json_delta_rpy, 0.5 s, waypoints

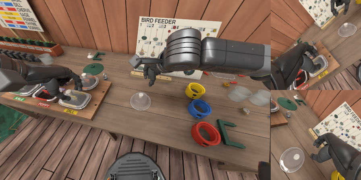R 470 -80 102, 4 2 -100, 99 15 4, 32, tips 15 23 125, 23 70 125, 6 70 125, -10 41 66, -22 39 59. L 385 213 133, 0 -2 -100, -92 39 -1, 32, tips 15 -24 125, 24 -70 126, 6 -70 125, -10 -40 66, -21 -39 60. Base. Camera 175 -2 394, 63 -4 -77, -4 -100 1

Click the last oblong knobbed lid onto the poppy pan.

{"right": {"position": {"x": 27.2, "y": -207.0, "z": -1.0}, "rotation": {"roll": -0.3, "pitch": 1.3, "yaw": -8.1}, "grip": 0.34, "thumb": {"thumb_x": -0.1, "thumb_y": 0.0, "thumb_z": 0.0}, "index": {"index_x": -0.2, "index_y": 0.4, "index_z": 0.0}, "middle": {"middle_x": 0.0, "middle_y": 0.9, "middle_z": 0.0}, "little": {"little_x": 0.3, "little_y": -0.1, "little_z": 0.0}}, "left": {"position": {"x": 27.7, "y": -203.4, "z": -24.4}, "rotation": {"roll": 0.9, "pitch": -0.1, "yaw": 6.1}, "thumb": {"thumb_x": 0.1, "thumb_y": 0.0, "thumb_z": 0.0}, "little": {"little_x": 0.6, "little_y": -0.1, "little_z": -0.6}}, "base": {"forward": -0.1, "left": -0.1, "turn_left": 0.0}}
